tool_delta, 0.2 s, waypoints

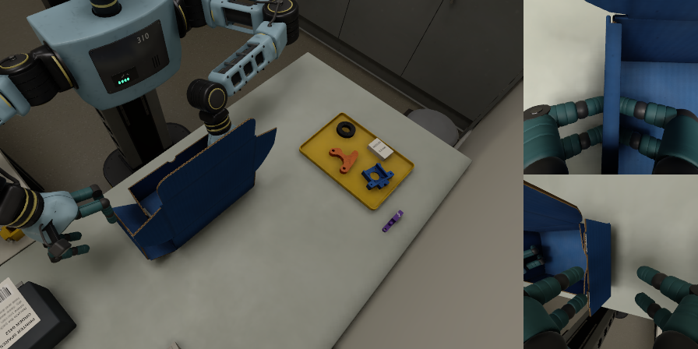R -278 602 227, 39 91 15, -66 38 -65, 57, tips 19 -37 119, 19 37 119, -19 38 120, -19 -37 119. L -24 730 446, 29 92 -28, -70 0 -72, 3, tips 19 10 108, 19 -10 108, -19 -10 108, -19 9 108. Base. Camera 739, 5 86 51, 100 -6 0

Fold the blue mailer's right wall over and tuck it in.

R494528534495500499499t500500501i500500500m500499500r500500500 L499499503501501499497t500492495i500513490m500514487r500487488 B500500500
